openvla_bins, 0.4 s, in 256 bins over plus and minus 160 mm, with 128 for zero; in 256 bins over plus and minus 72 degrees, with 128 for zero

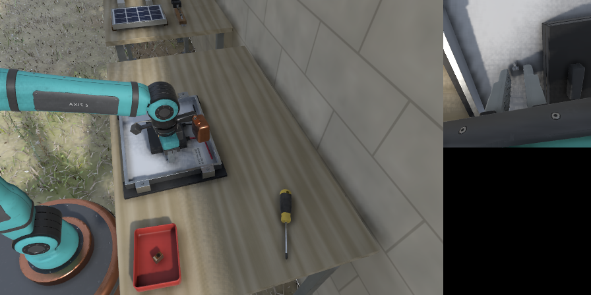R -166 27 921, -3 66 75, -37 -71 60, 19. Camera 734, 3 -66 -75

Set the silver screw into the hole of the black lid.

128 130 130 128 128 128 45
